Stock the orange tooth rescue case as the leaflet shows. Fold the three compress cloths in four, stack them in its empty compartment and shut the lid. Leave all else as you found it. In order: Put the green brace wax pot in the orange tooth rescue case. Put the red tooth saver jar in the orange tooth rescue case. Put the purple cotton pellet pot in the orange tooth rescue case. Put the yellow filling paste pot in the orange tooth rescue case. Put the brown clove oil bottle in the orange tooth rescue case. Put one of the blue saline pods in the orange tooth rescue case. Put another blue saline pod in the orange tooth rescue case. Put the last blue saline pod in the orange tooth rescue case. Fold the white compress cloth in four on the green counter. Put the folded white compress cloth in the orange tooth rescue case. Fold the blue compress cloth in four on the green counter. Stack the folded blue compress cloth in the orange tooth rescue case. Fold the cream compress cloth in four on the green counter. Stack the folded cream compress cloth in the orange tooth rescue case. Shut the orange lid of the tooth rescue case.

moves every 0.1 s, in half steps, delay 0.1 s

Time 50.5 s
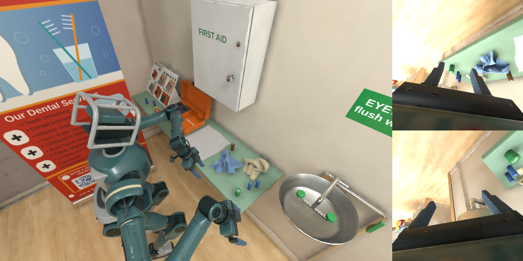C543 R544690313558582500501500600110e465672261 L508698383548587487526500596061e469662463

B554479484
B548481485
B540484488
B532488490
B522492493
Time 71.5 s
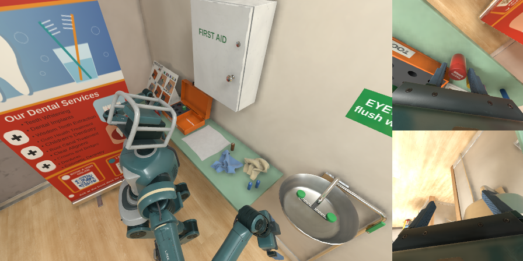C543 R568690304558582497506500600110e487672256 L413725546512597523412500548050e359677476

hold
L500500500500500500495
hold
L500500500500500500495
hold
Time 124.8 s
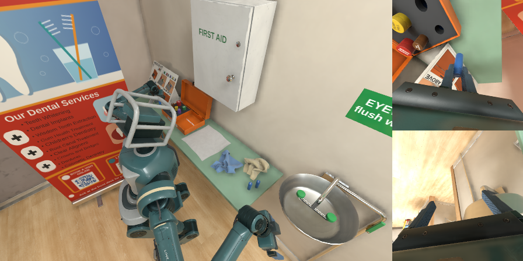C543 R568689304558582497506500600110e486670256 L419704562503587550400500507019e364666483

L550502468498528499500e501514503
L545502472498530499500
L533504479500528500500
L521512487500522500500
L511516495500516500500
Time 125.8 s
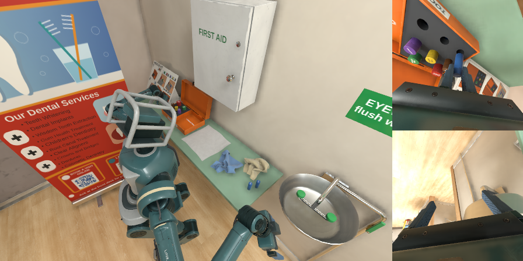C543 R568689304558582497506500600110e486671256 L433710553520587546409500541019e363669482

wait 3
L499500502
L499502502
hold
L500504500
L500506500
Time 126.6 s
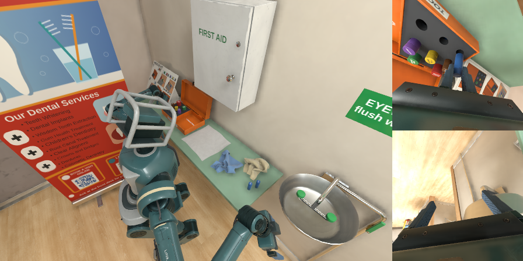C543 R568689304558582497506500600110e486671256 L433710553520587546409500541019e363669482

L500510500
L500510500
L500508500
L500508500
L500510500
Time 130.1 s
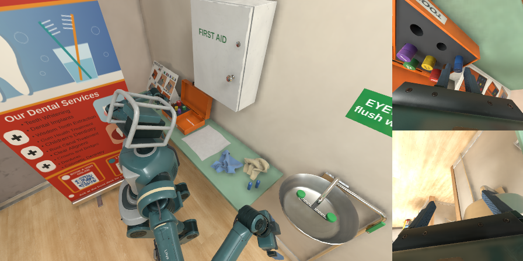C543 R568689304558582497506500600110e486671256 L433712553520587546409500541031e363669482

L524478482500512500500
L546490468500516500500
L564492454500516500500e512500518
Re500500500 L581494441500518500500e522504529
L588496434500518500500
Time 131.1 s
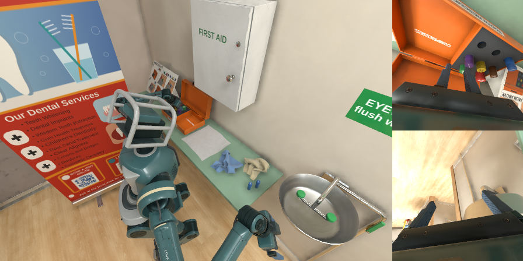C543 R568690304558582497506500600110e486671256 L464706530531587539422499563031e374667495

L566502441498522499500
L567502439500522500500
L567502439500524500500
L566502441500522500500
L564504440500522500500
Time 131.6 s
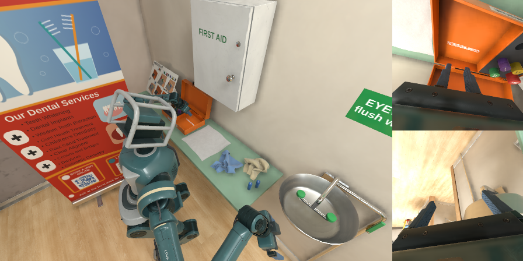C543 R568689304558582497506500600110e486671256 L482707514539587532437500577031e387669505

L564504437500522500500
L562502436498524499500
L559502434498522499500
L557502432500522500500
L556500431501522498500
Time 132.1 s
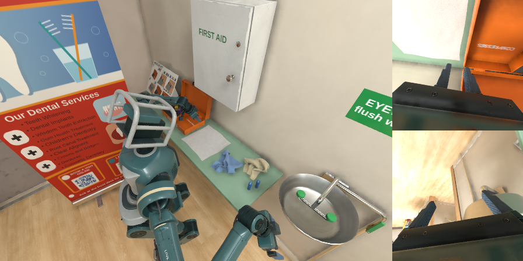C543 R568689304558582497506500600110e486671256 L499707497544587523454500589031e407671514

L552500429500520500500
L548500429500518500500e584506511
L547500426500518500500e587502503
L546500425500518500500
L544500424498518499500
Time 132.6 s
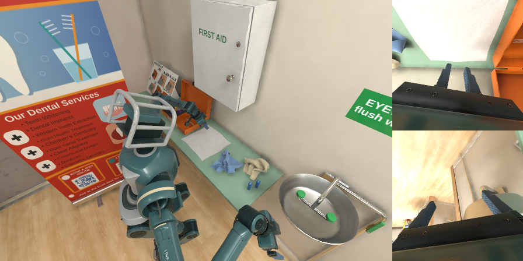C543 R568689304558582497506500600110e486671256 L513707478548587515471499596031e430673517

L541500424498518499500
L541500421500518500500
L539500420500518500500
L539500420500516500500
L536500421500516500500
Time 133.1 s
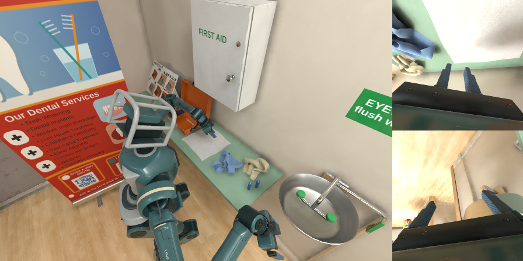C543 R568690304558582497506500600110e486671256 L525708456549587506488500599031e458676511

L537500419498518499500e572496464
L537498419498518499500
L537498419501518498500
L539500420501518498500
L539500420500516500500
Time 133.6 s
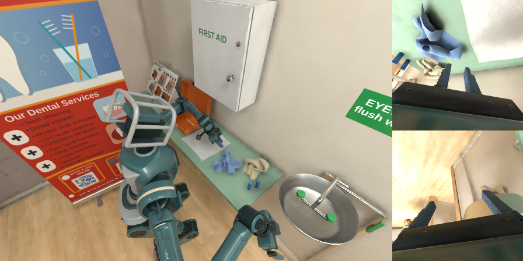C543 R568690304558582497506500600110e486670256 L535707434550587499504499600031e477675499

L539500423498516499500
L539500423498516499500
L541502424500514500500e549494444
L541502424500510500503e547492440
L543504425498508499500e543494440
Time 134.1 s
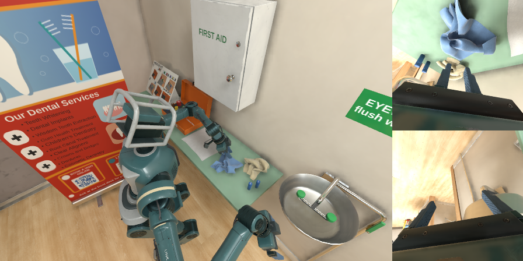C543 R568690304558582497506500600110e486671256 L546708414549587492517500598031e491675484

Re500498500 L543508425498510499500e539500435
L543512425500510500500
L543512425500508500500
L543514425501508498500
L542514427499510497503
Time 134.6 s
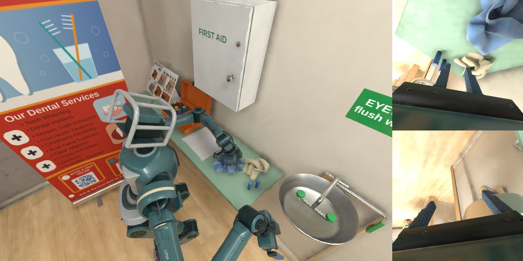C543 R568689304558582497506500600110e486671256 L558710394548587488525500597034e501675465

L539514435498508499500
L533512443498508499500
L525508459
L514506476
L507502490500502500500
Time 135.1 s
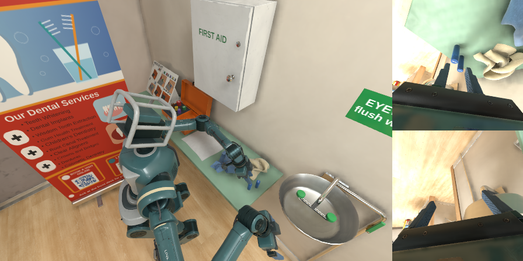C543 R568690304558582497506500600110e486671256 L567713379548587485531500595037e504676452

hold
hold
hold
L500504500
L500510500
L501518498
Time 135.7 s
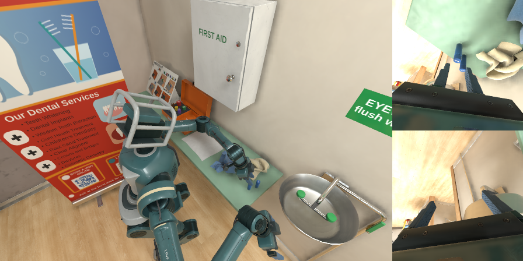C543 R568689304558582497506500600110e486671256 L567714378548587484532500595037e504677451

L501522498500500500497
L499524497e499504502
L499526497
L502526497
L502526497
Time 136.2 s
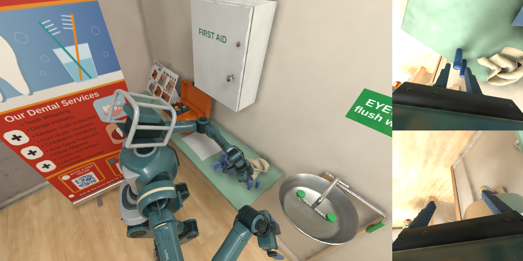C543 R568689304558582497506500600110e486671256 L567720378548587484532500595034e504679451

L501518498498500499500
L501510498
L500506500
hold
hold
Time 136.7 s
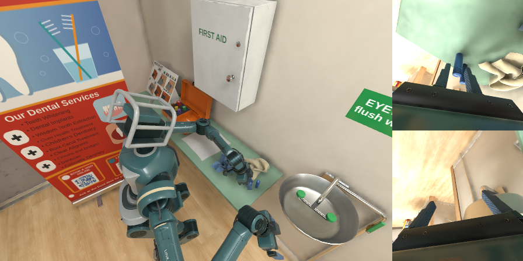C543 R568689304558582497506500600110e486671256 L567724377548586484532500595034e504681451

hold
L500500500500500500495
hold
hold
L500500500500500500495
hold
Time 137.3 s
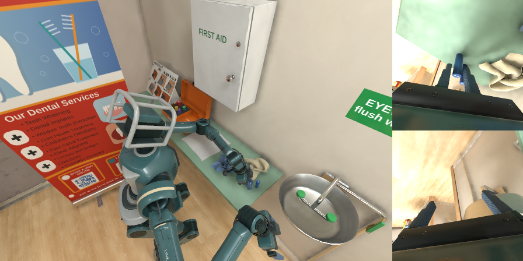C543 R568689304558582497506500600110e486671256 L567724377548586484532500595024e504681451

L500500500500500500495
hold
L500500500500500500495
hold
L500500500500500500495
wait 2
L497488501
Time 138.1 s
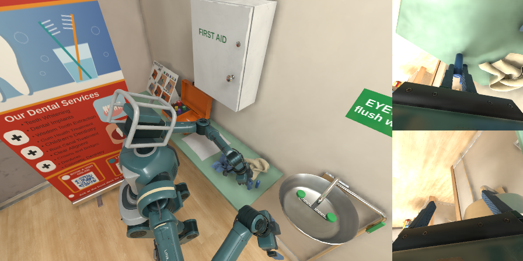C543 R568689304558582497506500600110e486671256 L567724377548586484532500595019e504681451

L496474502
L492454504
L487438508
L482440517502498501500
L479452527502496501500
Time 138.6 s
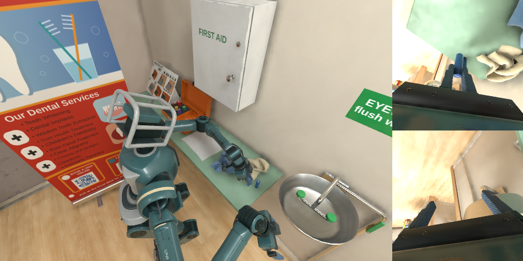C543 R568689304558582497506500600110e486671256 L565712379548586484532500595019e504675454

L472466542499494502500
L468472555500492500500e487484556
L462478568500490500500e480486566
L456482576500490500500e475494573
L452486583499490502500e466498580
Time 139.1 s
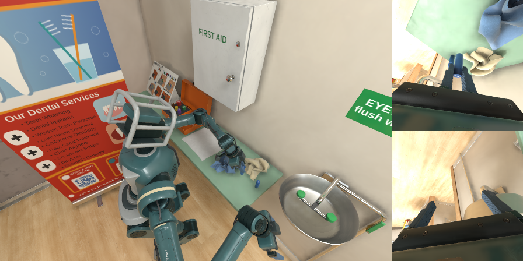C543 R568690304558582497506500600110e486671256 L555704394549586487524500597019e500672469

L450488589501490503500
L451490592502490501500
L452494590502490501500
L452498586502488501500
L454500583500488500500
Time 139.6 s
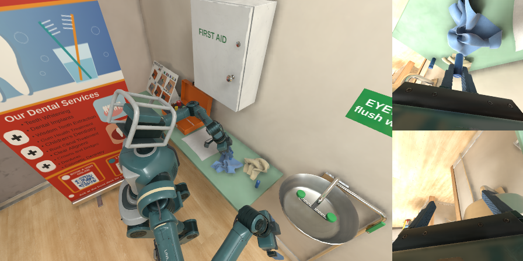C543 R568689304558582497506500600110e486671256 L543702416550586492516500599019e490673486

L457500582500486500500
L459502583501482503500e439496558
L462502583501480503500
L462502583500480500500
L462504583500482500500
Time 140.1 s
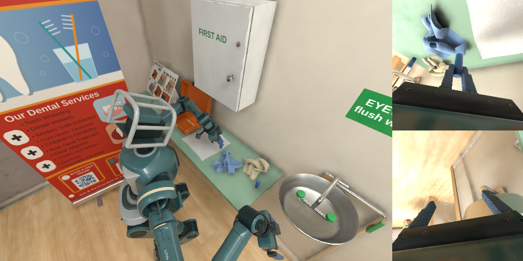C543 R568690304558582497506500600110e486671256 L532702437550586499501500600019e474673502

L462502583502482501500
L462502583502482501500
L461504584500482500500
L461504584500482500500
L460502581500480500500
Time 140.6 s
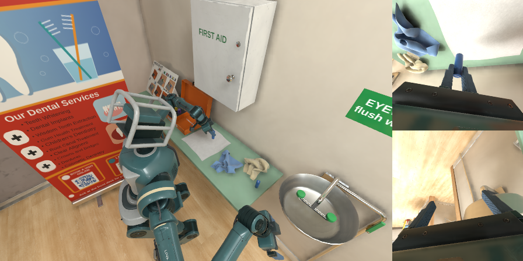C543 R568689304558582497506500600110e486671256 L520703462550586508483500599019e448674514

L459502579502480501500
L459502579502482501500
L457502579500482500500
L453502577500482500500
L451500573500480500500
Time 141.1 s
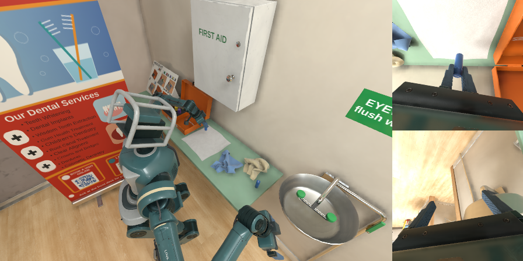C543 R568689304558582497506500600110e486671256 L509704483548586517466500594018e424673517

L449498569500478500500
L444498566501476503500
L438498560502474501500
L434496555500474500500
L431494553500474500500e418494472
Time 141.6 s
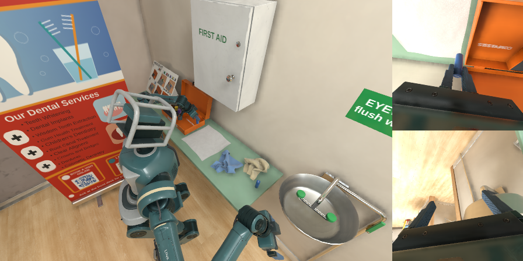C543 R568690304558582497506500600110e486671256 L493703499543586527447500585018e402670512

L427492552500474500500e420500466
L424494548500474500500e421500459
L423494547500474500500e427494454
L424494548501474503500
L425494551501474503500
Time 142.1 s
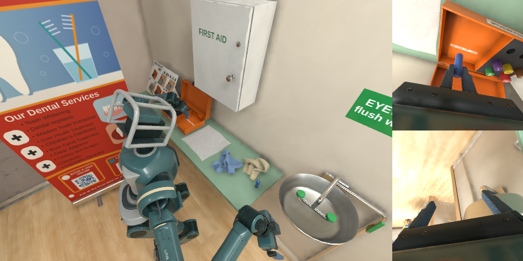C543 R568689304558582497506500600110e486671256 L473701512535586536428500570018e381669501

L428494553500472500500
L431496557500474500500
L430500561500474500500e457504457
L426504571500474500500e465506459
L424506577502474501500e470502463
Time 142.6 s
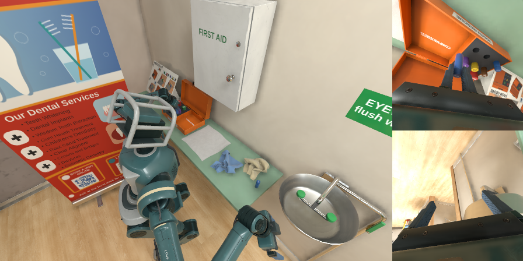C543 R568689304558582497506500600110e486671256 L454701528525586543414500550018e368669489

L427512576502476501500e473502468
L438518567502476501500
L458524544500480500500
L478530522500484500500
L493528507
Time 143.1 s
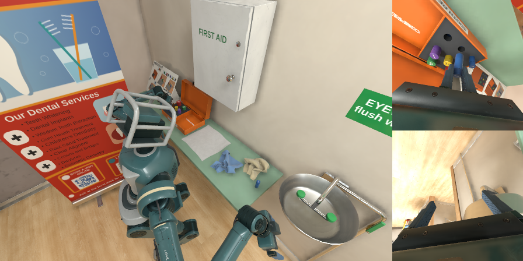C543 R568689304558582497506500600110e486671256 L440705542517586547406500534018e365669484

L499524502
L500514500
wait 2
L500500500
L503500502
L504500505
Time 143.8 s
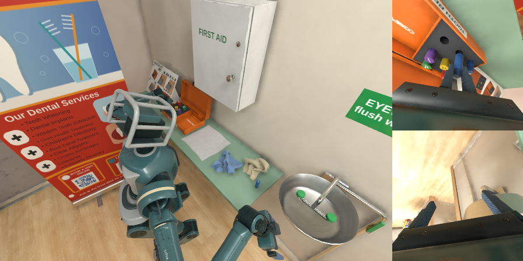C543 R568689304558582497506500600110e486671256 L440709543516586548405500532018e364669484

hold
L502502501
L500504500
L500508500
L500508500
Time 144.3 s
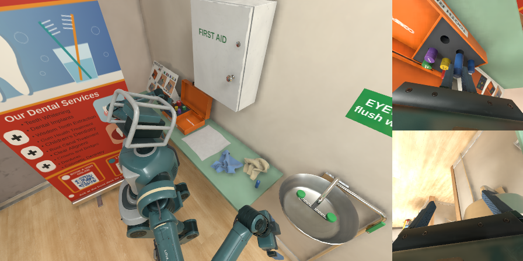C543 R568689304558582497506500600110e486671256 L440710543516586548405500532018e365669484

L500508500
L500508500
L500510500
L500508500
L500508500
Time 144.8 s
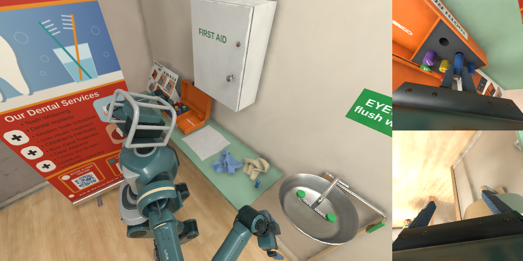C543 R568689304558582497506500600110e486671256 L440713543516586548405500532018e365669484

L500508500
L500510500
L501508498
L501508498
L500508500e502506501
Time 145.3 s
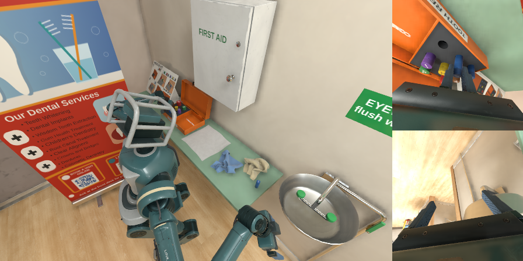C543 R568689304558582497506500600110e486671256 L440715543516586548405500532018e365669484

L500510500e502506501
L500508500e502504501
L500508500e502502501
L500508500
L500508500
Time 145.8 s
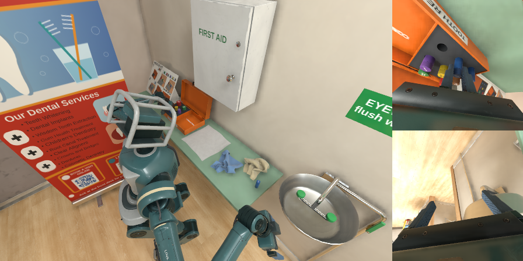C543 R568689304558582497506500600110e486671256 L441717543516586548405499532018e365670484

L500508500
L500508500
hold
L500504500
hold
hold
L500500500
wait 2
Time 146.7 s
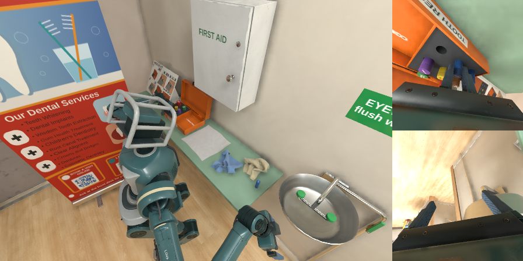C543 R568690304558582497506500600110e486671256 L441718543516586548405500532018e365670484

hold
L500500500500500500515
L500500500500500500513
hold
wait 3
L500490500
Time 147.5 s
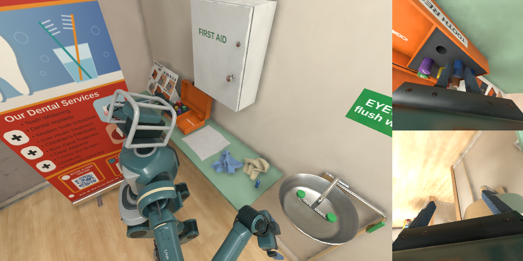C543 R568689304558582497506500600110e486671256 L441718543516586548405500532031e365670484

L500478500
L500460500
L501448498500502500500
L514456490500510500500
L529472481500520500500
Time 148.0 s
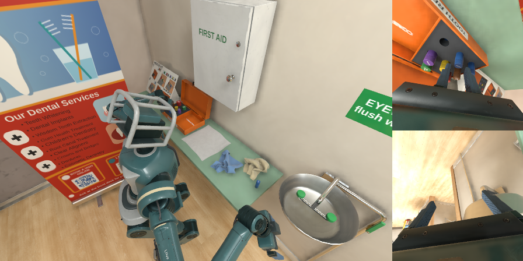C543 R568689304558582497506500600110e486671256 L441709543517586548406500533031e365669484

L554484466500526500500
L573488452500526500500e524506533
L585492441500526500500e538506544
L591492436500526500500e548500551
L587496435498528499500e552500549
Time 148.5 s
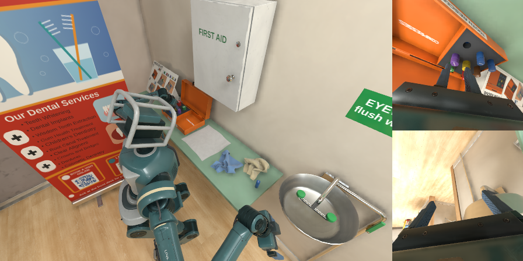C543 R568689304558582497506500600110e486671256 L458705531527586543416499554031e372669494

L580500438498528499500
L573502441500528500500
L572504440500526500500
L572504440500526500500
L573506438500528500500
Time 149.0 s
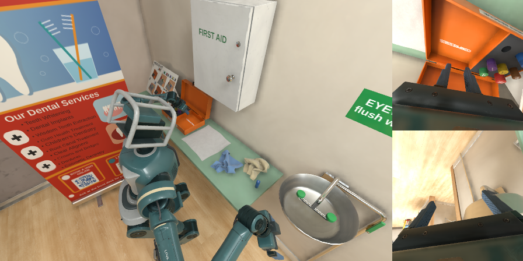C543 R568689304558582497506500600110e486671256 L479705515536586535431500573031e387669505

L571506437500528500500
L569506436498526499500
L566506434498526499500
L566506431500526500500
L562504429500528500500
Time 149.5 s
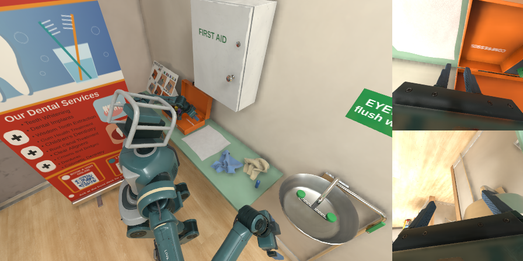C543 R568689304558582497506500600110e486671256 L497707498544587525451500587031e408671514

L558502428500526500500
L554500426500522500500e588508513
L551500424498520499500e589504507
L549500422498518499500e588504501
L548500421500518500500e592504496
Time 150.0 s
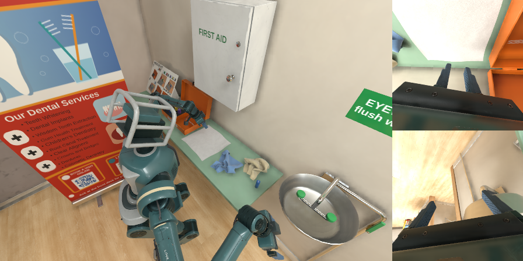C543 R568689304558582497506500600110e486670256 L511707480547587516469500595031e427673517

L549500420500518500500
L547500419500518500500
L546500417500520500500
L544500419501520498500
L546500420501518498500
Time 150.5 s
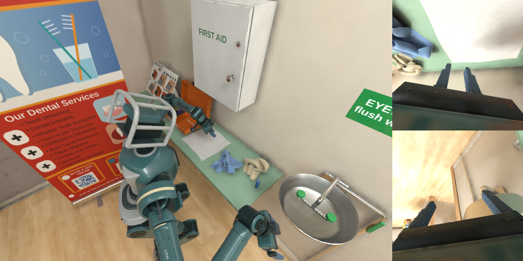C543 R568689304558582497506500600110e486671256 L524708459549587507486500599031e452674513

L546500420498518499500e580500460
L546500417498518499500e574494458
L547500419500518500500
L546500420500518500500
L548502421498518499500
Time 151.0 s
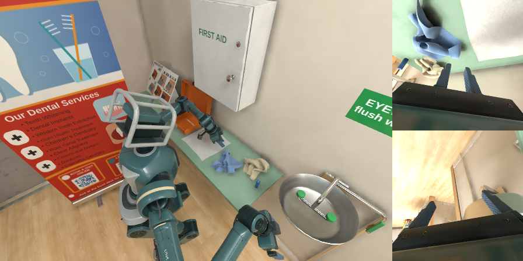C543 R568689304558582497506500600110e486670256 L536708438550587500502499600031e473674502

L549500422498518499500
L551500424500518500500
L553502425500514500500
L553504425498512499503e547492440
L552506426498512499500e544496433
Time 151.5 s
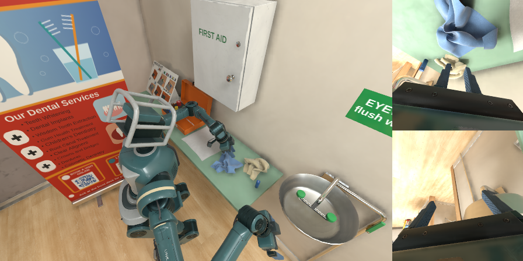C543 R568689304558582497506500600110e486670256 L550708417549587492518500598031e489675487

L553506427501512498500e541500431
L552510426501512498500e537500431
L553514427498512499500
L553512427498512499500
L553512427498510499503
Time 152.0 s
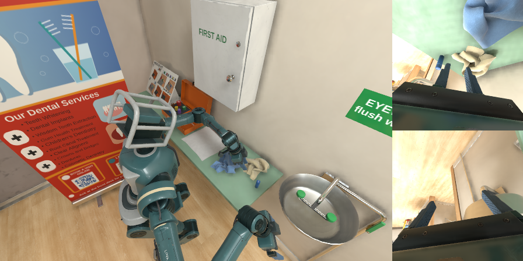C543 R568690304558582497506500600110e486671256 L566711396547587486529500596034e501675464

L549512434501510498500
L544512445501508498500
L530508462498506499500
L520504477498504499500
L509502489
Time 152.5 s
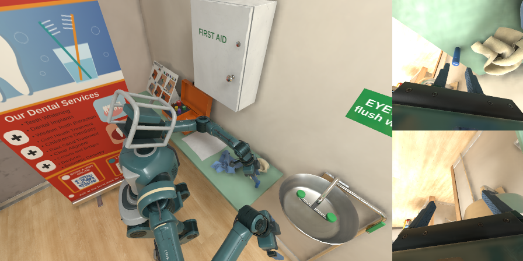C543 R568690304558582497506500600110e486671256 L576714382546587483536500593037e505676450

hold
hold
L501500503
hold
hold
L502504501
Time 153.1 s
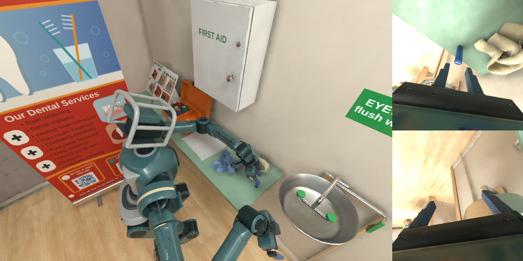C543 R568689304558582497506500600110e486671256 L577714381547587482537500593037e505676448

L503512499500500500497
L504522498
L504528498
L506532499
L504530498
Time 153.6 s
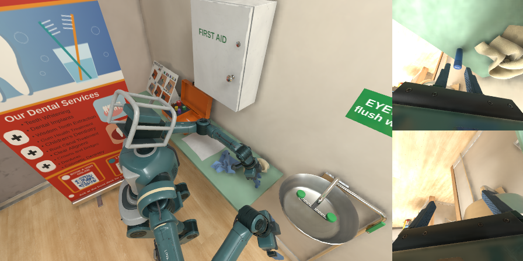C543 R568689304558582497506500600110e486671256 L578720380547587482537500593034e505679448

L504524498
L504516498498502499497e500502500
hold
L500502500500500500500
hold
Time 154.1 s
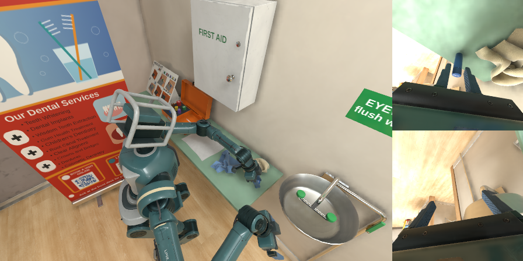C543 R568689304558582497506500600110e486671256 L579724380547586481537500593031e505680447

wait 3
L500500500500500500495
hold
hold
L500500500500500500495
hold
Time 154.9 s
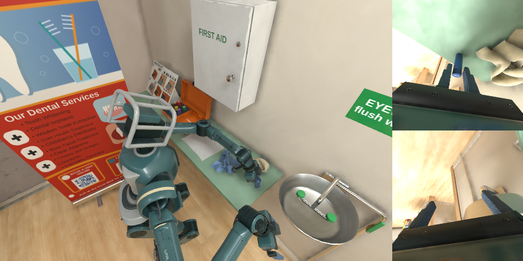C543 R568689304558582497506500600110e486671256 L579724380547586481537500593021e505680447

L500500500500500500495
hold
L500500500500500500495
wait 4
L497488501
L494474501
